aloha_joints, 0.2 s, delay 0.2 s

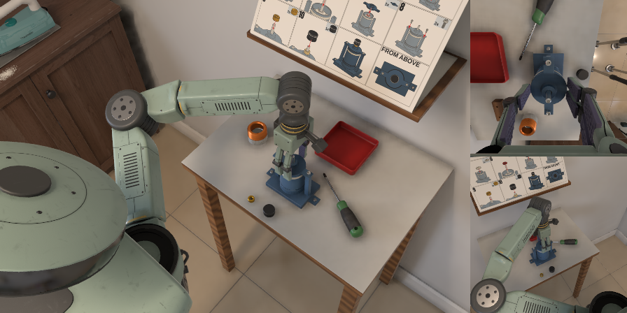R joints -58 103 76 112 73 98 33, 662 0 120, 0 1 -100, -100 0 0, 65. Torso joints 597. Base. Camera 140 -396 1064, 38 45 -81, 66 -74 -10
[-1.012, 1.800, 1.323, 1.955, 1.268, 1.713, 0.580, 0.54, 0.597, 0.000, 0.000, 0.000]

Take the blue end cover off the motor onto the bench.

[-1.011, 1.807, 1.314, 1.949, 1.259, 1.720, 0.581, 0.46, 0.597, 0.000, 0.000, 0.000]
